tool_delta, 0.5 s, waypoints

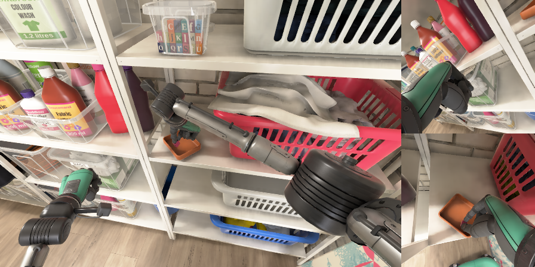R -86 406 433, -35 94 4, 65 21 73, 0, tips 15 37 125, 17 55 125, 6 44 68, -10 41 61, -21 40 55. L -343 497 323, -10 87 49, 18 50 -85, 0, tips 21 -44 80, 18 -48 125, 6 -44 75, -10 -40 66, -22 -38 60. Camera 1322, -1 66 75, 100 2 0

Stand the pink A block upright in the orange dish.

R512532528512506509500t501506498i500495499m500500501r500499501l500500500 L500500500500500500500t500500501i499500500m500500500r500500500l500500501
